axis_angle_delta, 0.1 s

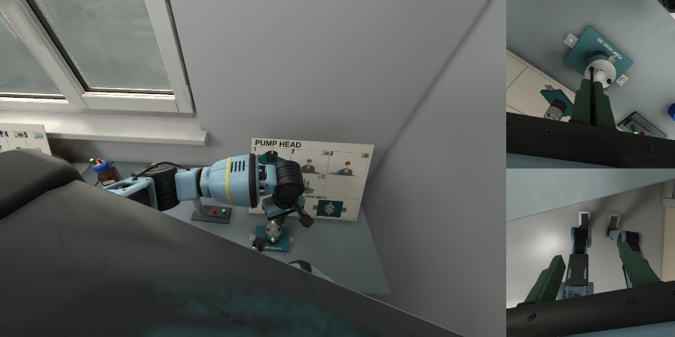R 172 77 128, 1 0 -100, 30 -95 0, 70. L 397 64 136, 1 0 -100, -68 74 -1, 4. Base. Head 22 48. Camera 83 30 721, 62 25 -74, 37 -93 0

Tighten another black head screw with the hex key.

right position: 0.0 0.0 0.0
left position: -0.3 0.3 0.0; rotation: -0.01 -0.01 1.00 28.5; gripper: 0.0
